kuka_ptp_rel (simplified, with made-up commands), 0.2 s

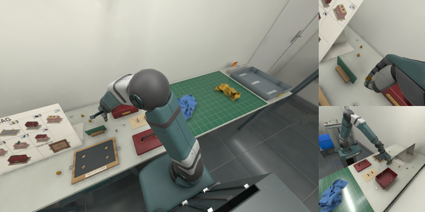R joints -32 23 111 10 20, 521 322 118, -10 18 -98, 96 28 -5, 5, tips 15 32 124, 16 60 125, 7 45 63. Torso joints 563. Base. Head -23 49. Camera 12 143 712, 60 -25 -76, -39 -92 0

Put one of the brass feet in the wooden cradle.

PTP_REL {A1 -3.66, A2 -3.68, A3 5.96, A4 -2.67, A5 -0.19}
GRIP(0.0)
